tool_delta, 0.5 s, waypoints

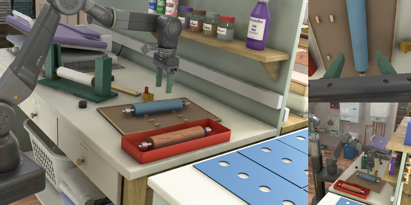R 70 459 1399, -1 100 0, -48 0 88, 64. Camera 570, 3 35 94, 100 -7 0

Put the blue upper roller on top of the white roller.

R519499570500499500500
